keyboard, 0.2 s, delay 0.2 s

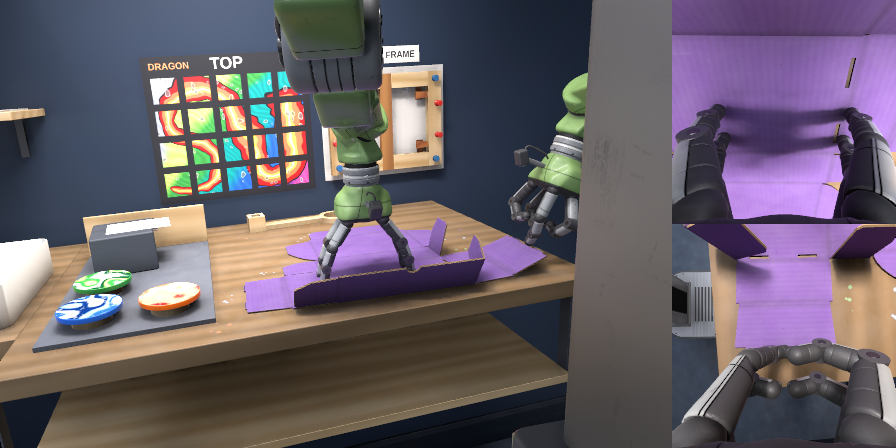R 323 278 857, -40 91 -7, -20 -1 98, 0, tips -1 1 146, 18 11 108, -18 11 108, -18 -11 108. L 32 305 825, 0 100 1, -98 0 -18, 126, tips 18 75 146, 18 -74 147, -18 -74 146, -18 74 147. Base. Camera 320, -2 26 97, 100 6 0

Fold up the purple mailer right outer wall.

R> a13 r9 s3 i2 j9 L> x9 ring 0 -1 1
